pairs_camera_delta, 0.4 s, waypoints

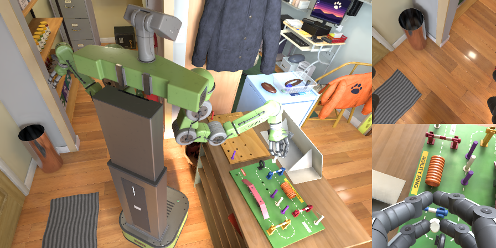R 494 159 1138, 26 93 26, -83 36 -44, 0, tips 18 -7 146, 18 6 146, -18 13 146, -18 -12 146. L -743 -272 1318, -46 40 79, 56 -56 61, 126, tips 18 74 147, 18 -74 147, -18 -74 147, -18 74 147. Base. Camera 1093, 6 -71 -70

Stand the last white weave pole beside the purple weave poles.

R: position x=-23 y=+71 z=-55 rotation rx=-0.5 ry=-0.4 rz=-1.1 thumb thumb_x=+0 thumb_y=+3 thumb_z=-1 index index_x=+0 index_y=-4 index_z=-2 middle middle_x=+0 middle_y=-4 middle_z=-2 ring ring_x=+0 ring_y=+4 ring_z=-2 | L: position x=-1 y=+0 z=+0 | base forward=+0 left=+0 turn_left=+0.0
